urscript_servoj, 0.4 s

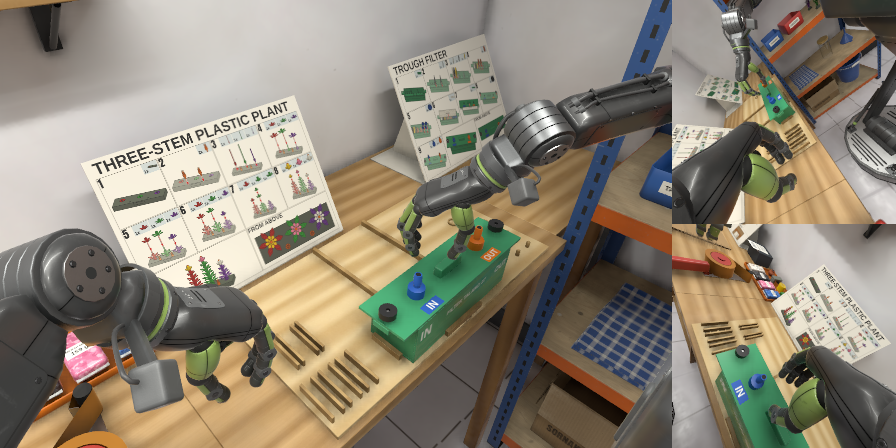R joints 100 65 -105 132 66 -54 42, 407 -172 167, 0 -1 -100, 83 55 -1, 40, tips 15 19 124, 21 75 125, 4 74 126, -12 75 121, -27 76 109. L joints 87 64 -83 113 116 -67 -45, 389 184 200, -1 0 -100, -1 100 0, 20, tips 15 -30 124, 24 -64 126, 6 -65 126, -10 -40 66, -21 -39 60. Torso joints 459. Base. Camera 110 300 614, 59 -54 -60, -67 -74 0
servoj([1.7516, 1.1324, -1.8285, 2.2974, 1.1469, -0.9365, 0.7301]) # right
rq_move(148) # right
set_thumb([0.015, 0.019, 0.124]) # right
set_index([0.021, 0.075, 0.125]) # right
set_middle([0.004, 0.074, 0.126]) # right
set_ring([-0.012, 0.075, 0.121]) # right
set_little([-0.027, 0.076, 0.109]) # right
servoj([1.5205, 1.1189, -1.4449, 1.9770, 2.0258, -1.1722, -0.7780]) # left
rq_move(203) # left
set_thumb([0.015, -0.030, 0.124]) # left
set_index([0.024, -0.064, 0.126]) # left
set_middle([0.006, -0.065, 0.126]) # left
set_ring([-0.010, -0.040, 0.066]) # left
set_little([-0.021, -0.039, 0.060]) # left
set_torso([0.459])
set_base([0.000, 0.000, 0.0000])

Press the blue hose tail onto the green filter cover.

servoj([1.7465, 1.0372, -1.8666, 2.2648, 1.1636, -0.8511, 0.6590]) # right
set_middle([0.004, 0.074, 0.125]) # right
servoj([1.5275, 1.1211, -1.4407, 1.9803, 2.0306, -1.1776, -0.7728]) # left
set_thumb([0.015, -0.029, 0.124]) # left
set_index([0.024, -0.063, 0.126]) # left
set_torso([0.456])
